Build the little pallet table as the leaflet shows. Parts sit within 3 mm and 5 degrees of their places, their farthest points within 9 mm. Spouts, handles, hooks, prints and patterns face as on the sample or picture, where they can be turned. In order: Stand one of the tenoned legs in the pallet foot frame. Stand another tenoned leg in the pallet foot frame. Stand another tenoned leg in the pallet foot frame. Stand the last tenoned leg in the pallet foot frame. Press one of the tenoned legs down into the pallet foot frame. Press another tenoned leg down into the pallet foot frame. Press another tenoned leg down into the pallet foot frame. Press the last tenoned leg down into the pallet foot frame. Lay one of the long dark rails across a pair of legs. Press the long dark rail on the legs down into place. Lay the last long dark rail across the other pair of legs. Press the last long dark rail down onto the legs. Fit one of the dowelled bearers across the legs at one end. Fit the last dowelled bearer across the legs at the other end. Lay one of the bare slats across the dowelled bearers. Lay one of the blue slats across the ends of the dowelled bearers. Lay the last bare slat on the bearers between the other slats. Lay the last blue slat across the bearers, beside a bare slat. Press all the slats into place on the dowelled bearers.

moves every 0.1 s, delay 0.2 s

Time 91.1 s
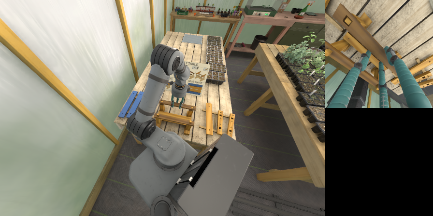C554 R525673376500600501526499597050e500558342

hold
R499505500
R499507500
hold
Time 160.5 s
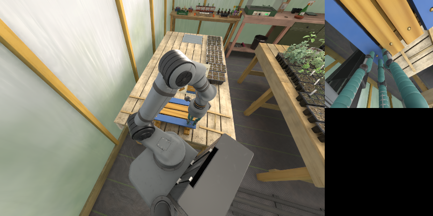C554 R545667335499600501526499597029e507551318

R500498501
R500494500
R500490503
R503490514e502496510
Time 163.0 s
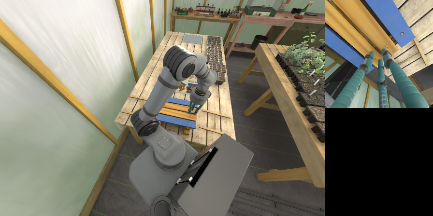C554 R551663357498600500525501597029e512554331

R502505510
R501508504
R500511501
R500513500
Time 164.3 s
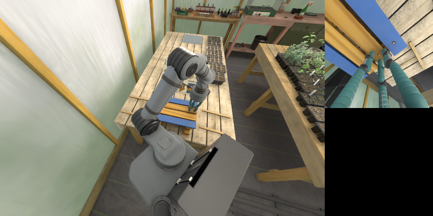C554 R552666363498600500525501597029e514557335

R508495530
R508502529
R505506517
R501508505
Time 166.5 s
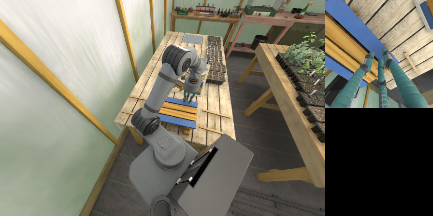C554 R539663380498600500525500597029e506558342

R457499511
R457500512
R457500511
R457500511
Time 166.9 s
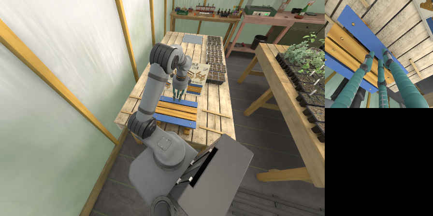C554 R521662385499600500525501597029e495556342

R458500510
R464501509e480506499
R473502507e486505501
R485505503e493504502
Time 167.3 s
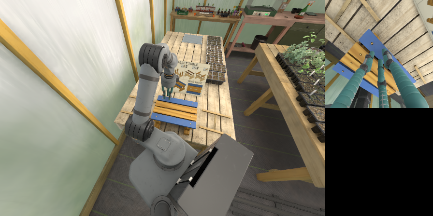C554 R505662389499600499525501597029e487557343

R496508502
R500511501
R500513500
R500515500
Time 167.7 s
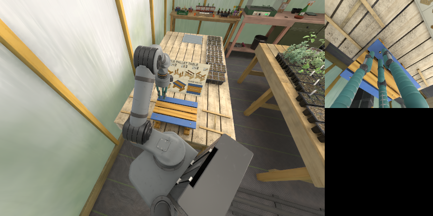C554 R497665391499600500525501597029e483560344

R500515500
R500514500
R500514500500500501500
hold
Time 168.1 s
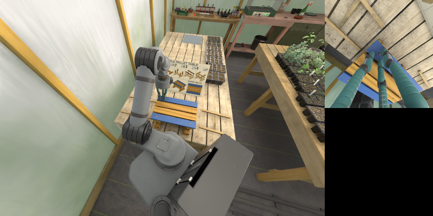C554 R497668393499600500525500597029e484561347

hold
R500499500
R500487498
R497482487
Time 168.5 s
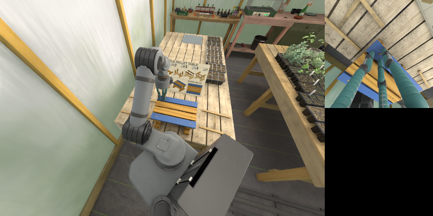C554 R497668392499600500525500597029e484560346

R494486473
R492495470
R493501475
R496506486
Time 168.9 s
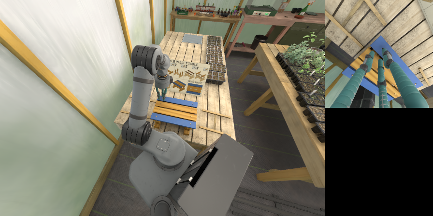C554 R495662384498600501525500597029e481555336

R498508495
R500511499
R500513500
R500515501
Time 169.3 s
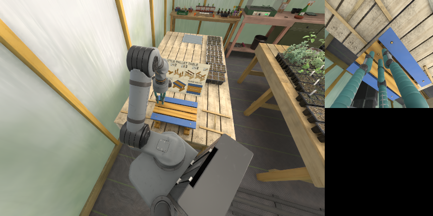C554 R494665379498600500525500597029e481555334

R500514500
R500513500
R499513501
hold
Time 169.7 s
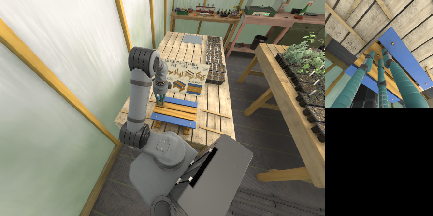C554 R494668380499600500526500597029e481556337

hold
R499500501
R499488499
R498485492
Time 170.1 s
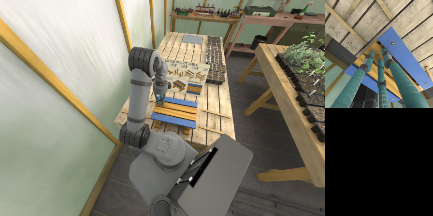C554 R494667379499600500526500597029e481556336

R497488482
R495494476
R493498475
R494501477
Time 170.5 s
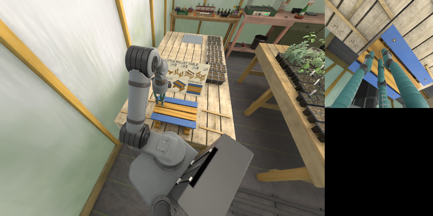C554 R493663374498600500525500597029e479552328

R496502482
R498504490
R499508497
R500510501
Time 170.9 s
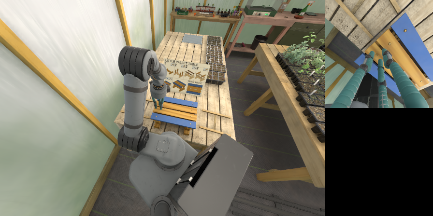C554 R491663366498600501525500597029e478550323

R500512501
R500513500
R499513499
R499512499
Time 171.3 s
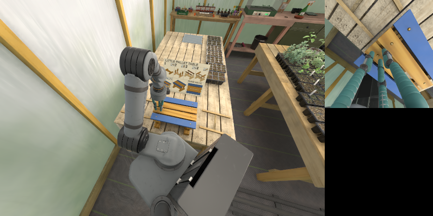C554 R490667365498600500526500597029e478551325

hold
hold
R499499500
R499488498
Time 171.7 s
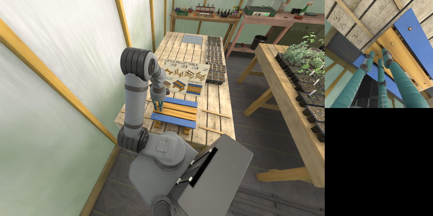C554 R490668365499600500526500597029e478552326

R496485486
R493488472
R492495468
R493501472
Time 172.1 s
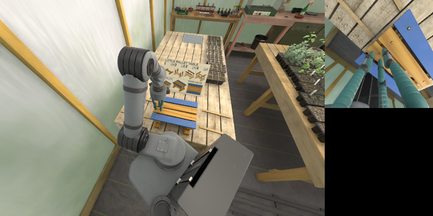C554 R490664362498600500525501597029e477549321

R496505484
R499507495
R500510500
R500512501
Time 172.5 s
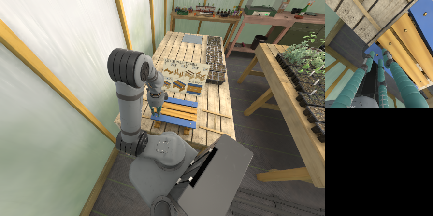C554 R487664351498600501525500597029e475547313

R500512500
R500512500
R500511500
R499511500
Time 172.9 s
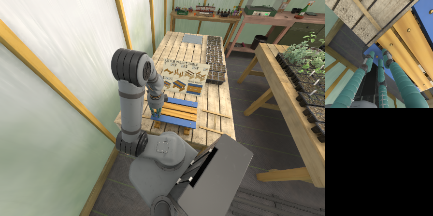C554 R487667351499600500526500597029e475548316

hold
hold
R499498500
R500486500500500501540
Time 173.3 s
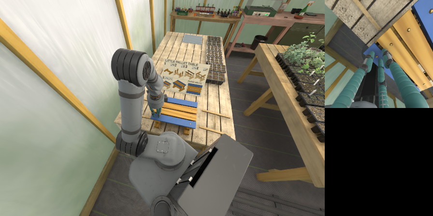C554 R487667352499600500526500597029e475548316

R501481501500500501540
R504482501500500501540
R512479504500500500540
R522474508500500500540
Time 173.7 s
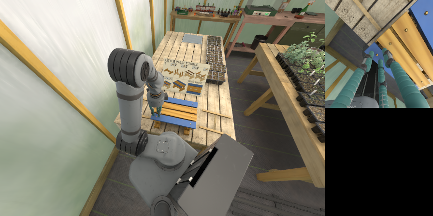C554 R487662351498600500526501597040e475546312

R531473511500500500540
R536475512500500500538
R537478513
R534483512
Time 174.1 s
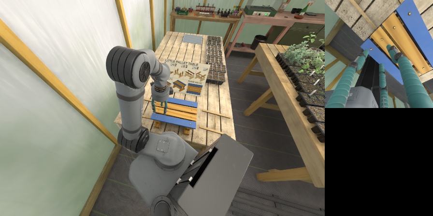C554 R495652354498600500525500597071e476544310

R525489509
R516494506
R507498503
hold
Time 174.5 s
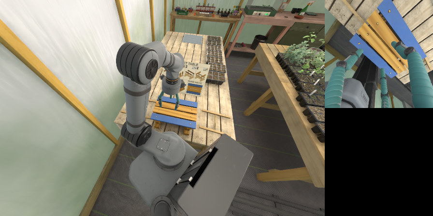C554 R509645359498600500525500597100e481544314

R500500500
hold
hold
hold
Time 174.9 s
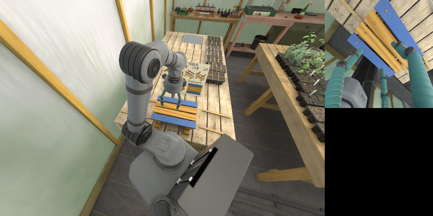C554 R511644359498600500525500597100e482544316

hold
hold
hold
hold
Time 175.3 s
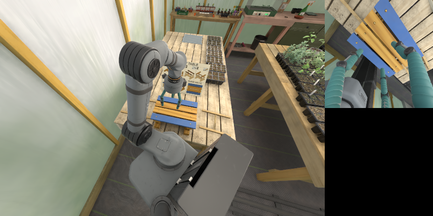C554 R511644359498600500525500597100e482544315

hold
hold
hold
hold
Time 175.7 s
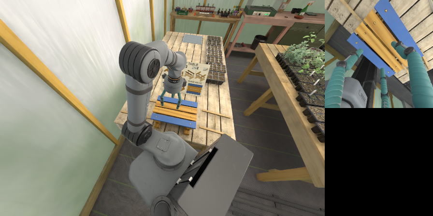C554 R511644359498600500525500597100e482544316

done
